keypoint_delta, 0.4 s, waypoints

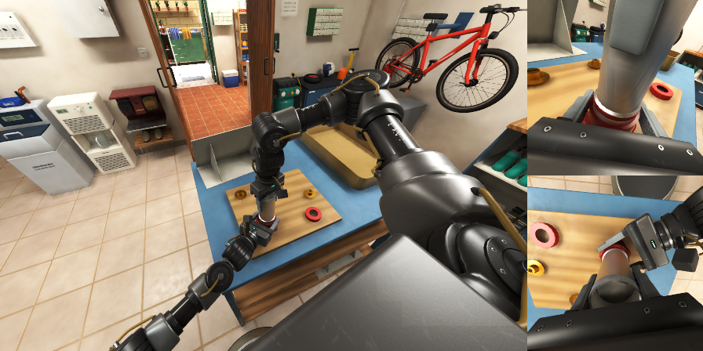R 13 518 407, 0 100 0, -75 0 -66, 58. L 18 619 415, 48 26 84, 87 0 -50, 73. Base. Camera 1507, 0 69 73, 100 0 0

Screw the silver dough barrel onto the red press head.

R500502501511500507489500491 L500500500492500505509500495 B500500500
